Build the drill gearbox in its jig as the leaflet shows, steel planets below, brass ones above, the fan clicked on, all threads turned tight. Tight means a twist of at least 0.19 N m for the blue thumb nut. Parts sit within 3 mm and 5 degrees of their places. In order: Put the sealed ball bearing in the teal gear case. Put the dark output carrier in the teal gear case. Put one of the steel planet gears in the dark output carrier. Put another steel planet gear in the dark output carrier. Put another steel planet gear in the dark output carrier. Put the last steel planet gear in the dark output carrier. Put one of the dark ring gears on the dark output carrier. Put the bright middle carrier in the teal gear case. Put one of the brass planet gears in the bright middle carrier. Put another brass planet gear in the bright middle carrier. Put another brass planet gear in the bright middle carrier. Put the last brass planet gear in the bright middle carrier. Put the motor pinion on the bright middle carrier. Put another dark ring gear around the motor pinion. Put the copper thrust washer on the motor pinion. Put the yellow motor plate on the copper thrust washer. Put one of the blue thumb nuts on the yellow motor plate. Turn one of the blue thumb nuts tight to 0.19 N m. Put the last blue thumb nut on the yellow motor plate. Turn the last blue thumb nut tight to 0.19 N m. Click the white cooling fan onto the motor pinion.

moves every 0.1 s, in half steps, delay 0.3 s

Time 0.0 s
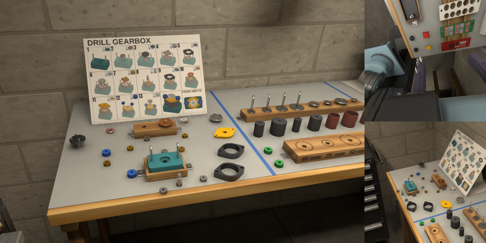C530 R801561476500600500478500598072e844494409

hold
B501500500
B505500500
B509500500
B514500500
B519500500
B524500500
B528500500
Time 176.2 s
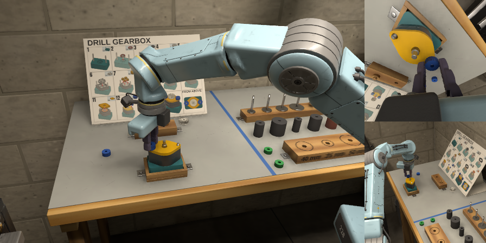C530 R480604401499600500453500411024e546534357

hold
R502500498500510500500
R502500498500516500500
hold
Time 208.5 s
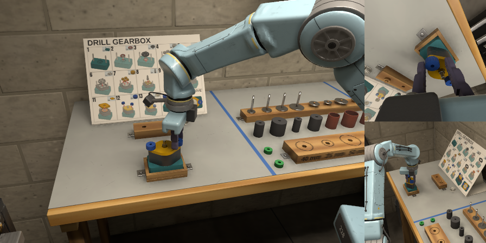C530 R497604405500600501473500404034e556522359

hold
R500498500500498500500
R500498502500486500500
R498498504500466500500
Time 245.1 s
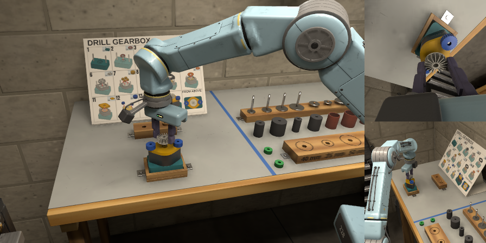C530 R483601403500600500583500444037e554527370

R498502500500500500500
hold
R500502500
hold
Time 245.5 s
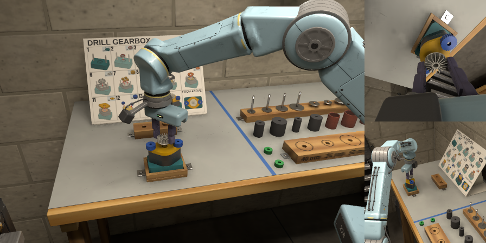C530 R483601403500600500583500444037e554527370

hold
hold
hold
R500502500502500500500
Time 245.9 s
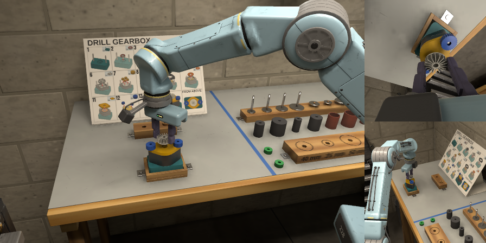C530 R483601403500600500583500444037e554527370

hold
R500504500
R500508502500502500500
R500512500
R500516500500500500500
R500518500
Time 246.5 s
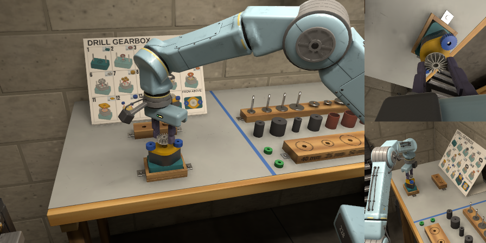C530 R483601403500600500583501444037e554527369

R500522500
R498502500500500500500
hold
R500502500
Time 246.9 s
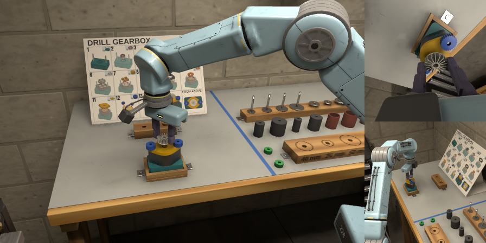C530 R483601403500600500582500443037e554527370

hold
hold
hold
R500494500
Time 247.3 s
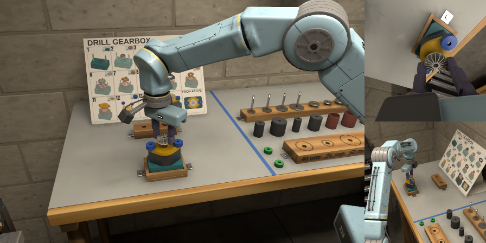C530 R483601403500600500582500443037e554527369

R500490500
R500492500
hold
hold
hold
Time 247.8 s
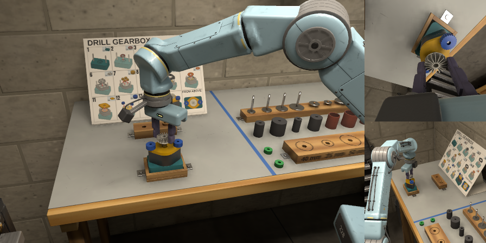C530 R483600403500600500582500443037e554526369

R498502500502498500500
R498506502502496500500
R498508500500496500500
R500510500
R500510500
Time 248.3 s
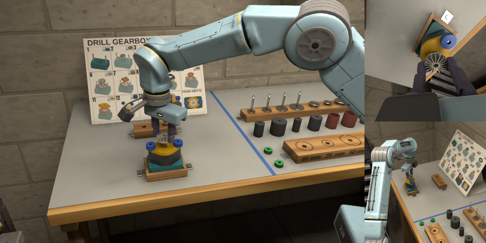C530 R483600403500600501583501444037e554526369

R500512500
R500518500
R500520500
R498500500
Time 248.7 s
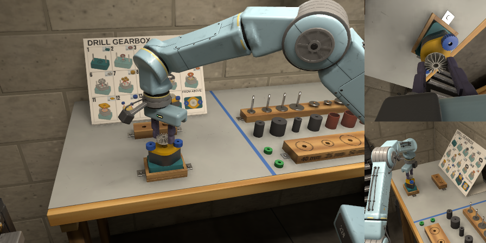C530 R483601403500600500584500445037e553527370

hold
hold
hold
hold
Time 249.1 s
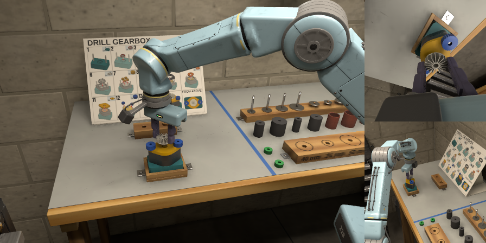C530 R483601403500600500584500445037e553527370

hold
R500498500
R500496500
R500494500
hold
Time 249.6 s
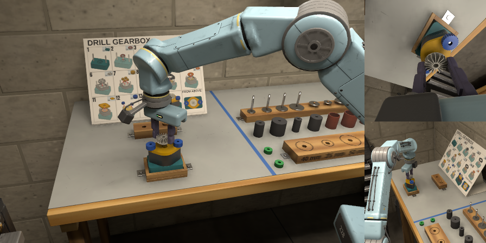C530 R483601403500600500584500445037e553527369

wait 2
R500502500
hold
R500504500
R500508500
